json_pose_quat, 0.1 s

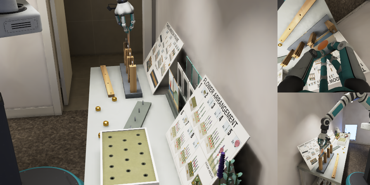R 684 204 265, 15 -6 -99, 92 -35 16, 2, tips 0 -6 146, 29 -9 147, 6 8 147, -6 8 147, -29 -9 146. Base. Camera -77 -1439 784, 40 80 -45, 89 -45 -2
{"arm": {"position": [0.684, 0.204, 0.265], "rotation": [0.066, 0.820, 0.567, 0.044], "gripper": 0.002, "thumb": [0.000, -0.006, 0.146], "index": [0.029, -0.009, 0.147], "middle": [0.006, 0.008, 0.147], "ring": [-0.006, 0.008, 0.147], "little": [-0.029, -0.009, 0.146]}, "base": [0.000, 0.000, 0.000]}

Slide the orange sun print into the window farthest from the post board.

{"arm": {"position": [0.685, 0.203, 0.231], "rotation": [0.066, 0.820, 0.567, 0.045], "gripper": 0.000, "thumb": [0.000, 0.006, 0.138], "middle": [0.001, 0.001, 0.142], "ring": [0.000, 0.000, 0.141]}}
